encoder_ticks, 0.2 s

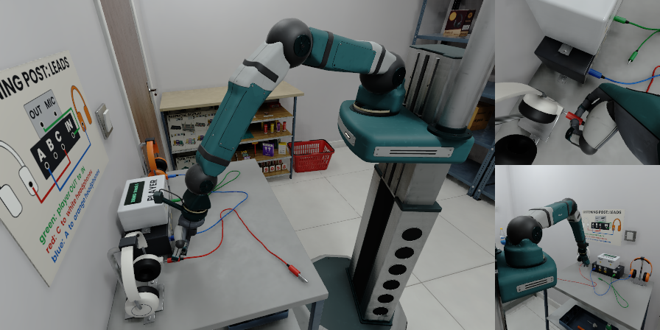R joints -33 67 78 16 118, 606 382 53, 16 74 -66, 25 -67 -69, 1, tips 19 34 106, 19 55 108, 7 45 62. Torso joints 809. Base. Camera 363 788 594, 10 -85 -51, -99 -9 -4
1672,2806,2939,2226,3396,1,19,34,106,19,55,108,7,45,62,809,0,0,2048

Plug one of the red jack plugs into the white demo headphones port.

1672,2806,2935,2229,3396,0,19,48,98,21,42,99,7,45,62,809,0,0,2048
